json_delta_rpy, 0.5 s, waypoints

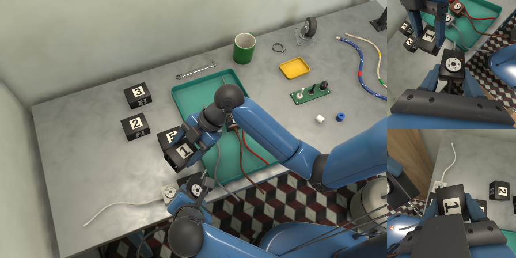R 442 -482 158, 61 9 -79, 31 -94 14, 65. L 470 -343 187, -24 -53 -81, -52 77 -36, 55. Camera 555 -101 1033, -17 -44 -88, -93 37 0

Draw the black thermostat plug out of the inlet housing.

{"right": {"position": {"x": 58.5, "y": -19.6, "z": -49.1}, "rotation": {"roll": 4.4, "pitch": 8.2, "yaw": -16.6}, "grip": 0.58}, "left": {"position": {"x": -14.6, "y": 0.6, "z": -34.6}, "rotation": {"roll": 4.2, "pitch": -4.8, "yaw": 0.8}, "grip": 0.48}}
